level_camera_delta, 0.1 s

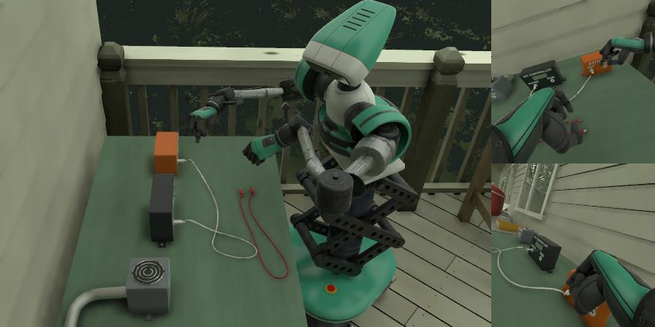R -124 1093 1551, -18 76 -62, -64 -57 -51, 0, tips 21 44 80, 17 46 124, 6 44 75, -10 40 66, -22 38 60. L 90 1068 1422, -11 93 36, 97 2 23, 10, tips 17 -29 106, 18 -65 108, 7 -44 74, -10 -41 66, -21 -39 60. Base. Camera 1933, 3 61 79, 100 -5 0

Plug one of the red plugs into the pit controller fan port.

R500500502500500500500t500500500i500501501m500500500r500500500l500500501 L500500502500500500500t500500500i500499499m500500499r500500500l500500500 B508538514
